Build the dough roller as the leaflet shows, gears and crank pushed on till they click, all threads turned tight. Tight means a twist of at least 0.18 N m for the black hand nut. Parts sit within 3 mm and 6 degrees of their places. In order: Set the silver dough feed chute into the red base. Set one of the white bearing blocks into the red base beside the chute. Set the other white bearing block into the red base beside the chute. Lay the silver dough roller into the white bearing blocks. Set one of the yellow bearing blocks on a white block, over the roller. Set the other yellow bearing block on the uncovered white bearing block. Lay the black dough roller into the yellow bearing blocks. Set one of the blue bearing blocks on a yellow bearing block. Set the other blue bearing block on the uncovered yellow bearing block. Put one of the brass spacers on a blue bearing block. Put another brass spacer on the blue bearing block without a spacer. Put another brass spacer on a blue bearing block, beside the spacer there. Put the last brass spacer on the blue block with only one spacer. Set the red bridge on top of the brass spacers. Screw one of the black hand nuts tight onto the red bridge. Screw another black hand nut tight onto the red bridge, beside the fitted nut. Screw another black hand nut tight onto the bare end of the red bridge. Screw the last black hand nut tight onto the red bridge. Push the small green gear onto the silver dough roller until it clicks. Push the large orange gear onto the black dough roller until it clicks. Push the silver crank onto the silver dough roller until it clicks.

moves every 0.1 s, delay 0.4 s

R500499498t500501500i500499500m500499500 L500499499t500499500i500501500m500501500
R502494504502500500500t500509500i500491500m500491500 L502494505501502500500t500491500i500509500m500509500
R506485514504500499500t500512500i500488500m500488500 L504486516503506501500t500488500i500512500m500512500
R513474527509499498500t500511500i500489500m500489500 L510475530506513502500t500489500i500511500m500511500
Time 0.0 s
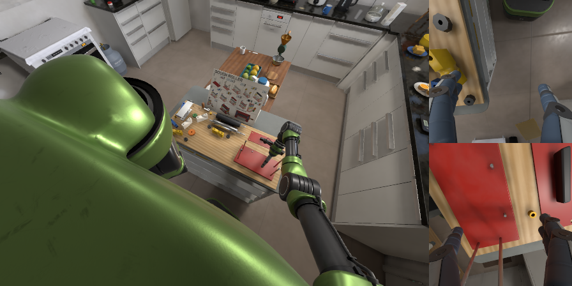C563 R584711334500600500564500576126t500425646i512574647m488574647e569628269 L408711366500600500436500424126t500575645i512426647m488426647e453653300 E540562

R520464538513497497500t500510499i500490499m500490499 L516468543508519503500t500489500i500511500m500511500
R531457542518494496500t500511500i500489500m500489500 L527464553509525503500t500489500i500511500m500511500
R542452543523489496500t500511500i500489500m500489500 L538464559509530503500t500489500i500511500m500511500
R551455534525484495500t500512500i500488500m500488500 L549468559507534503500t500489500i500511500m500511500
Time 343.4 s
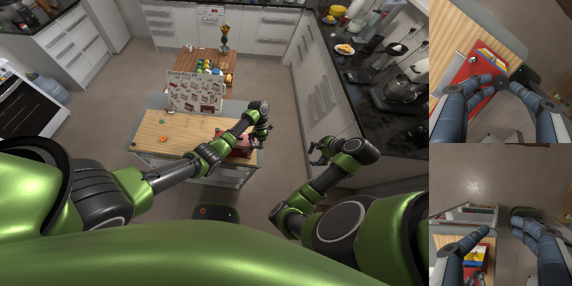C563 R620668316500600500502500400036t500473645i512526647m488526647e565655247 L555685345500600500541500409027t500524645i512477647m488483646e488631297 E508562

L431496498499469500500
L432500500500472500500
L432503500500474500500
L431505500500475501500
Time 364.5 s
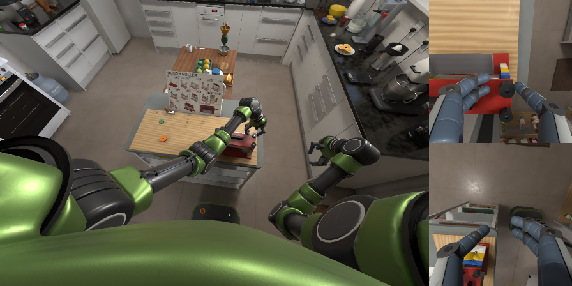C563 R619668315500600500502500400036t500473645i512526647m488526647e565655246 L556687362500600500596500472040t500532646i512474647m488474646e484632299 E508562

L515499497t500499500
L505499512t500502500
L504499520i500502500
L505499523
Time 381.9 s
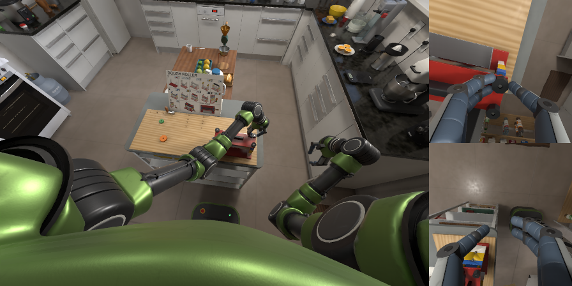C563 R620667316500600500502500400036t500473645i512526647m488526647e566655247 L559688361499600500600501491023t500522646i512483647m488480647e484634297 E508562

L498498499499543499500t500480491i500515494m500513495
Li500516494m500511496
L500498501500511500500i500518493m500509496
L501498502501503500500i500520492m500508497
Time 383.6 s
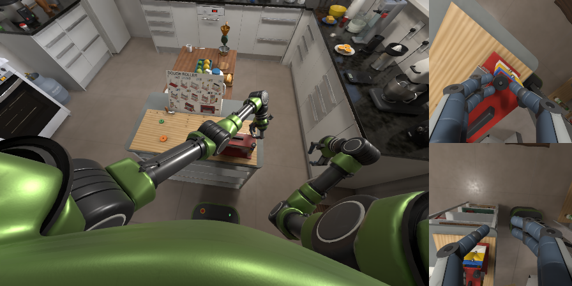C563 R620668316500600500502500400036t500473645i512526647m488526647e566655247 L559684360501600500543500410026t500524645i512478647m488484646e496613311 E508562

L497434498507489490500
L499443498507490490500
L499455498506491491500
L499471498504493494500
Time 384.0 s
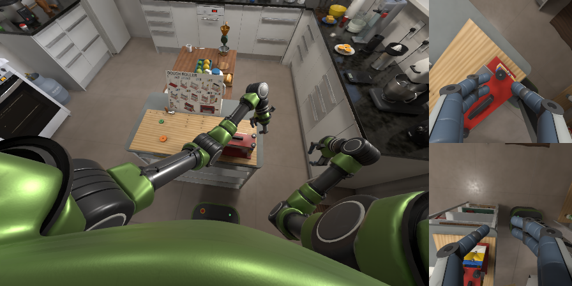C563 R619667316500600500502500400036t500473645i512526647m488526647e565655247 L558667360510599508552502415036t500527646i512474647m488474647e489625305 E508562

hold
hold
hold
hold
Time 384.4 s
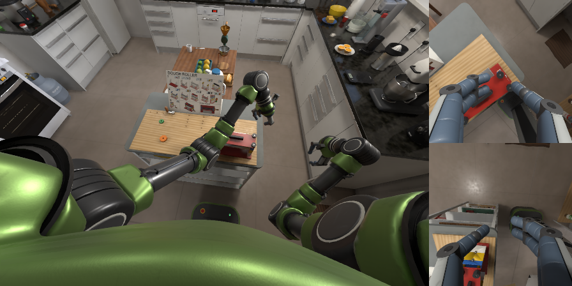C563 R620668316500600500502500400036t500473645i512526647m488526647e565655247 L559648360520596518562502422036t500527646i512474647m488474647e486629303 E508562

R499500499
R499504499e501504501 L498503499e500504501
R499510499e501511501 L498510499e500511501
R498518499e501519501 L498519499e500520500
R498526499e500524500 L499526499e500525500
R499531499e499527499 L499531499e499528499
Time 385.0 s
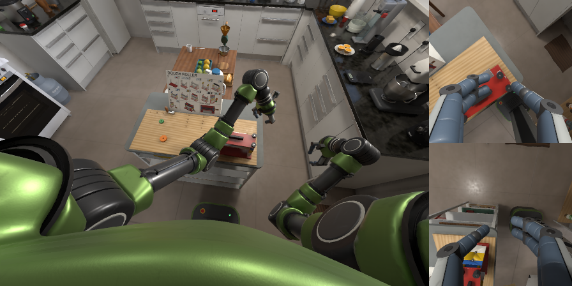C563 R620668316500600500502500400036t500473645i512526647m488526647e565655247 L559646360521596519564502423036t500527646i512474647m488474647e486629302 E508562

R499531499e499527499 L499531499e499528499
R499528499e500527500 L499529499e499527500
R499525499e501526501 L498526499e500526500
R499524499e501526501 L498524499e500526501
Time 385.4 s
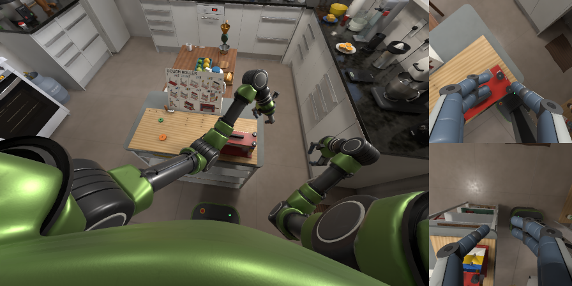C563 R620668316500600500502500400036t500473645i512526647m488526647e565655247 L558647360521596519564502423036t500527646i512474647m488474647e486630302 E508562

R499525499e501526501 L498525499e500526501
R498526499e501526501 L499525499e500526501
R498526499e501526501 L499526499e500526500
R499525499e501526501 L499525499e500526500
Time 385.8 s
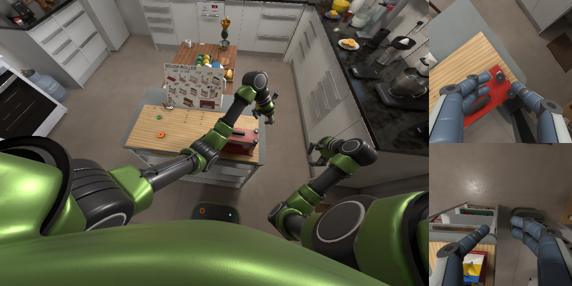C563 R620669316500600500502500400036t500473645i512526647m488526647e565656246 L558648360521596519564502423036t500527646i512474647m488474647e486630302 E508562

R499523499e502526502 L499523499e500525501
R499518499e504525504 L499518499e501524502
R499510499 L499510499
hold
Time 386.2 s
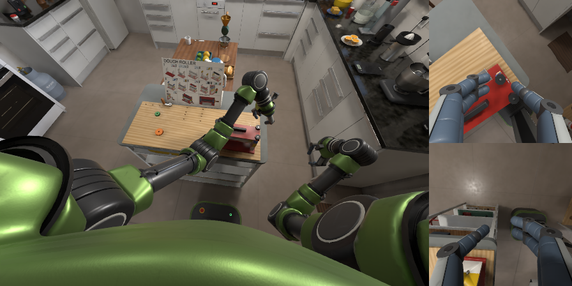C563 R620669316500600500502500400036t500473645i512526647m488526647e565656246 L558648360521596519564502423036t500527646i512474647m488474647e486630302 E508562

hold
L498500498
hold
hold
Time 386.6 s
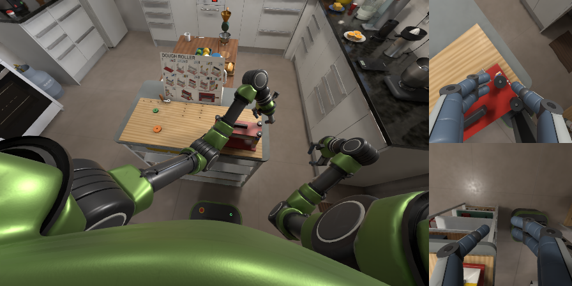C563 R620668316500600500502500400036t500473645i512526647m488526647e565655247 L558646360521596519564502423036t500527646i512474647m488474647e486629302 E508562

R498487499
R499473499501501500500
R499455499
R499447499502501499500
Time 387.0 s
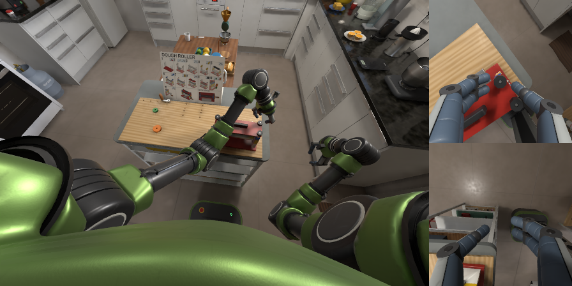C563 R620667316500600500502500400036t500473645i512526647m488526647e566655247 L558646360521596519564502423036t500527646i512474647m488474647e486629302 E508562

R499449499
R498460499
R498476499501500500500
hold
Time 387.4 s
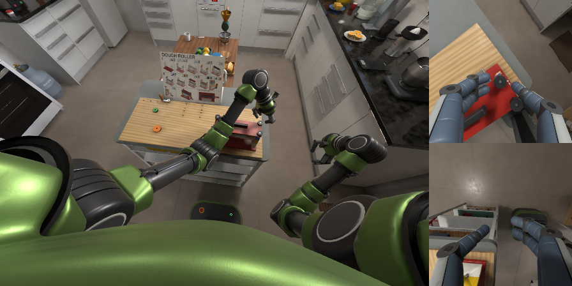C563 R620660316500600501501501400036t500473645i512526647m488526647e568655249 L558646360521596519564502423036t500527646i512474647m488474647e486629302 E508562

hold
hold
hold
hold
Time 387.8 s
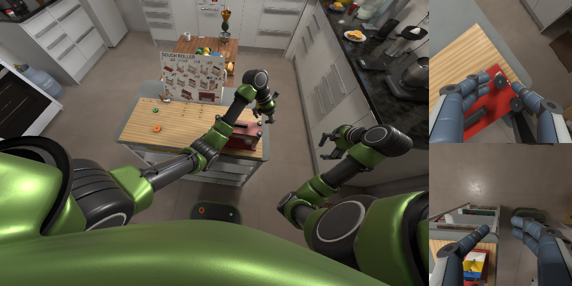C563 R620646316501600503501503400036t500473645i512526647m488526647e575652256 L558646360521596519564502423036t500527646i512474647m488474647e486629302 E508562

hold
hold
R498499499
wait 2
B501502500
B503508500
B506518500
B509529500
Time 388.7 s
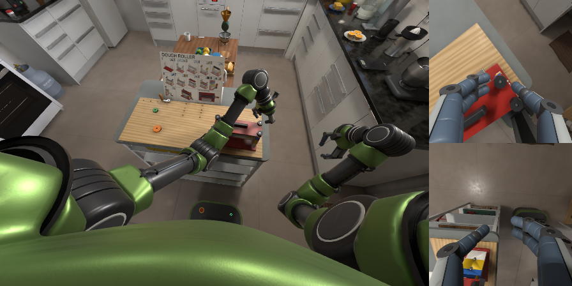C563 R619645316501600503501503400036t500473645i512526647m488526647e575652256 L558646360521596519564502423036t500527646i512474647m488474647e486629302 E508562

L494499501500500499500 B512539500
L494499501 B515547500
B517554500
B519560500
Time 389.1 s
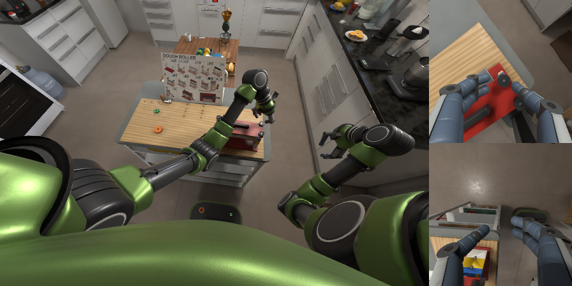C563 R618645316500600503501503400036t500473645i512526647m488526647e574652256 L557646361520596520564502423036t500527646i512474647m488474647e485629302 E508562

B520565500
B522567500
B522569500
B522569500
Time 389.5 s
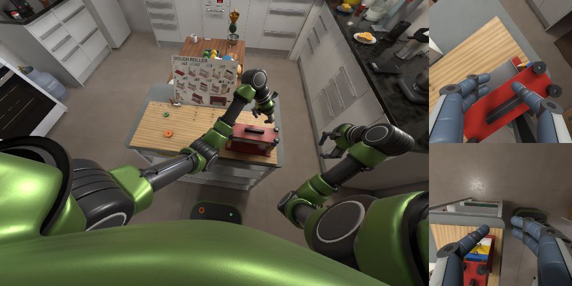C563 R619645316501600503501503400036t500473645i512526647m488526647e578652255 L558646361521596519564502423036t500527646i512474647m488474647e488630301 E508562

B521568500
B521564500
B519560500
B517554500
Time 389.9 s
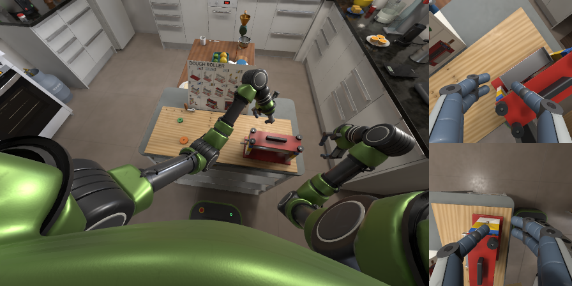C563 R619645316501600503501503400036t500473645i512526647m488526647e578652254 L558646360521596519564502423036t500527646i512474647m488474647e489630301 E508562

B515546500
B513538500
B509529500
B506519500
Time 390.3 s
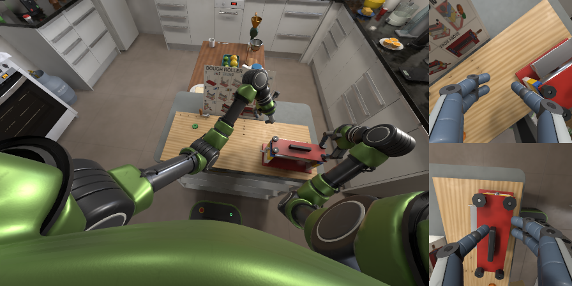C563 R620645316501600503501503400036t500473645i512526647m488526647e579652254 L559646360521596519564501423036t500527646i512474647m488474647e490629300 E508562

B503509500
hold
hold
hold
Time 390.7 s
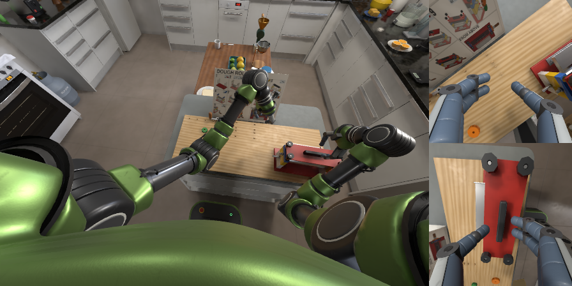C563 R620645315501600503501503400036t500473645i512526647m488526647e577652255 L559646360521596519564501423036t500527646i512474647m488474647e488629301 E508562

hold
hold
L487504502499495501500t500502500i500498500m500498500
L477509503497490502500t500505500i500495500m500495500
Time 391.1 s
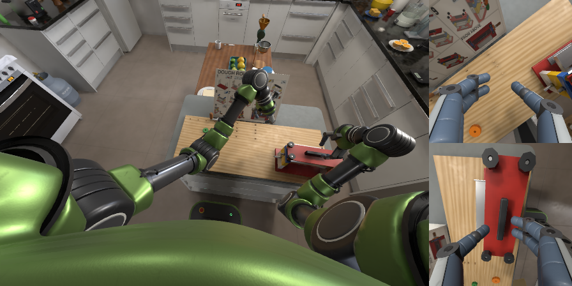C563 R619645316501600503501503400036t500473645i512526647m488526647e575652256 L558646360521596520564502423036t500527646i512474647m488474647e486630302 E508562

L463516505496486503500
L453520507495484503500
L445524509495483503500
L441525510495484503500
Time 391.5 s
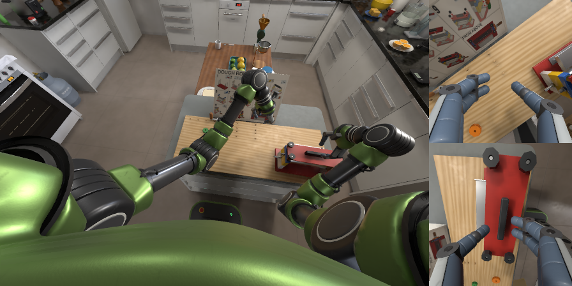C563 R619645316501600503501503400036t500473645i512526647m488526647e575652256 L557647361520596519566502425038t500528646i512473647m488473647e486630302 E508562

L440526510495485504500
R499499499 L440526510495486504500
L441526510495486503500
L441526510495486502500
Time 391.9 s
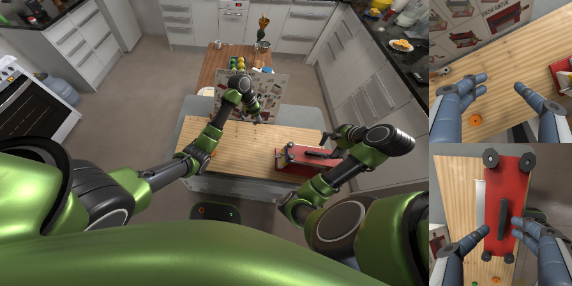C563 R619645316501600503501503400036t500473645i512526647m488526647e575652256 L541654364513598517579500438045t500532646i512469647m488469647e478635300 E508562

L440526510495485502500
L440526510495485502500
L440526511495485502500
L441526511495484502500
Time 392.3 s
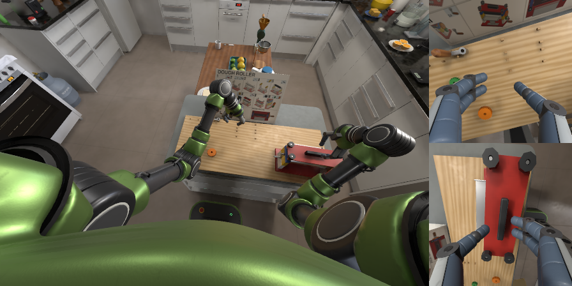C563 R620645316501600503501503400036t500473645i512526647m488526647e575652256 L521663367507599513588500452045t500532646i512469647m488469647e468641297 E508562

L442525510494482502500
L447524509494482502500
L461522506495485501500
L477520503497490501500
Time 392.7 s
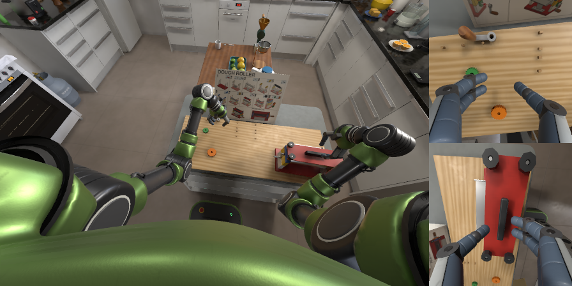C563 R620645316501600503501503400036t500473645i512526647m488526647e576652256 L501672371503600507595499469046t500532646i512469647m488469647e459645294 E508562

L490513501
hold
hold
hold
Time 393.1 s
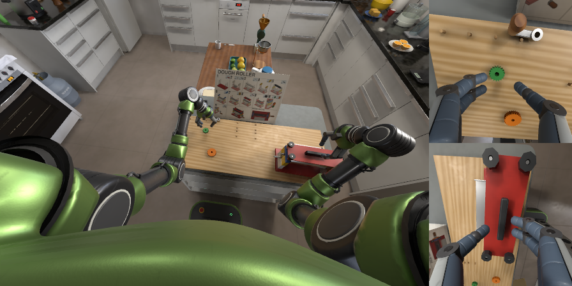C563 R620645316501600503501503400036t500473645i512526647m488526647e576652256 L485681374501600501599499488046t500532646i512469647m488469647e452646293 E508562

hold
hold
hold
L500500499
hold
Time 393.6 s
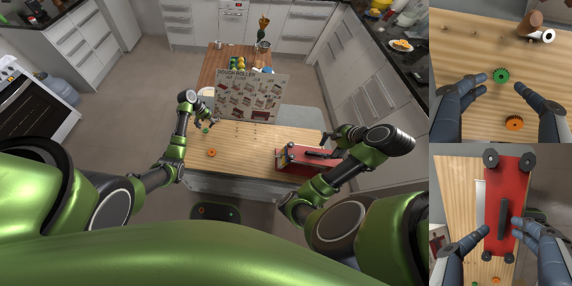C563 R620645316501600503501503400036t500473645i512526647m488526647e576652256 L483683374500600500600500491046t500532646i512469647m488469647e451647293 E508562

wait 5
L501510498499500500500
L502520498
L502527497
L501525499
L499517499
L499509499
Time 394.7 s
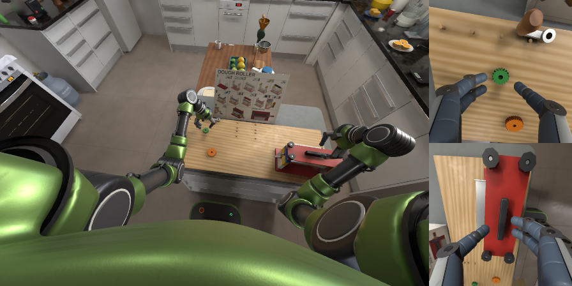C563 R620645316501600503501503400036t500473645i512526647m488526647e576652256 L483685374500600500600500491046t500532646i512469647m488469647e451647292 E508562

hold
hold
hold
R496498500499508500500t500502501i500498500m500498500 Lt500495500i500505500m500504500
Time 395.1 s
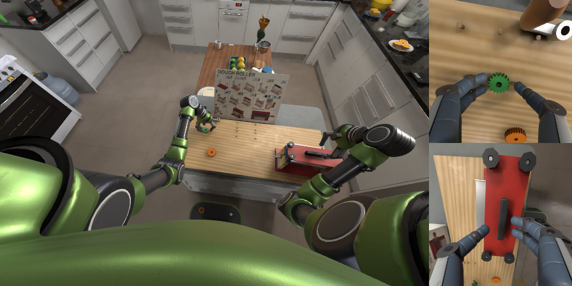C563 R620645316501600503501503400036t500473645i512526647m488526647e576652256 L484693374500600499600500491046t500532646i512469647m488469647e451647291 E508562

R493497501498515501500t500504499i500496499m500496499 L499500499t500494500i500506500m500505500
R493501501497517501500t500502500i500498500m500498500 Lt500494500i500506500m500505500
R495505500498513501500t500505499i500496499m500496499 Lt500494500i500506500m500505500
R497506499499507500500t500500501i500501501m500500501 Lt500494500i500506500m500505500
Rm500501500 Lt500494500i500506500m500505500
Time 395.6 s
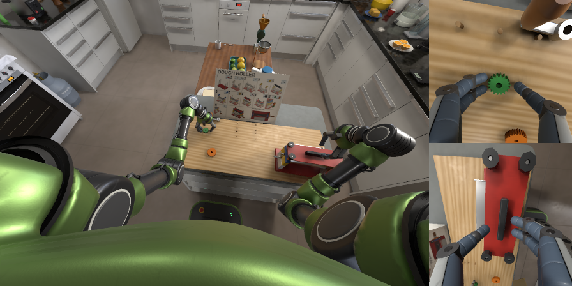C563 R620645316501600503499503400036t500473645i512526647m488526647e575652256 L484694374500600499600500491044t500531646i512470647m488470647e451647291 E508562

Lt500499500i500507500m500505500
Rt500499500m500501500 Lt500495498i500505498m500503499
Lt500488495i500510496m500508497
L500498499t500481493i500513495m500512496
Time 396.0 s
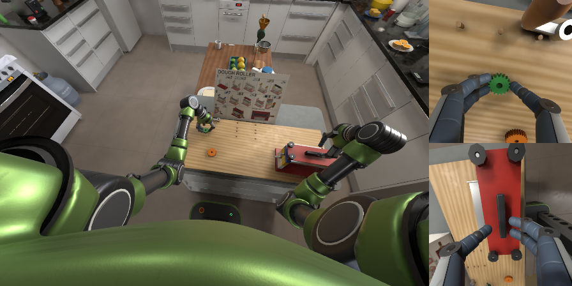C563 R618646316500600500483500401028t500477645i512522646m488523646e573653256 L484694374500600499600500491030t500523646i512477647m488476647e452647291 E508562

L500489499501501500500t500481493i500514495m500514496
L502480497503504499500i500515495m500514495
L509481492509514496500
L518489486516524492500
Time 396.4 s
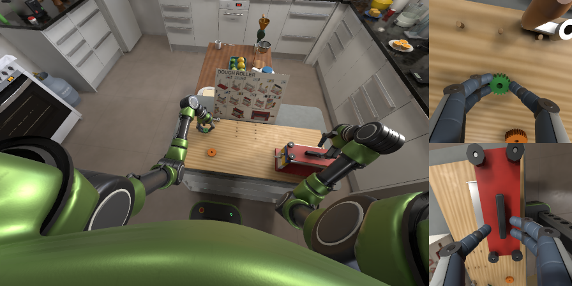C563 R618647316500600500482500402032t500475646i512524647m488524646e573653256 L484694374500600499600500491026t500522645i512479647m488478647e451647291 E508562

L528495480521532489500
L534497477523536488500
L540497474524536487500
L544498472524536486500
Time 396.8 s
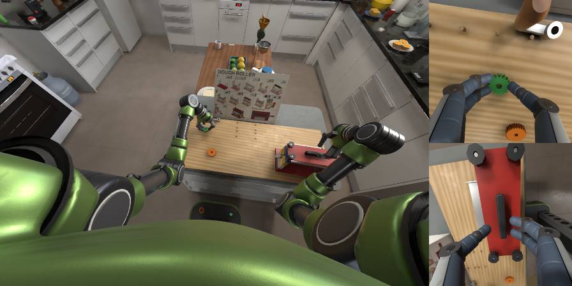C563 R618647316500600500482500402032t500475645i512524647m488524647e573653255 L485689373501600503599499486025t500520645i512479647m488478646e451648290 E508562

L549498469524535484500
L552498468524534484500
L554498467524533483500
L555497467524532483500
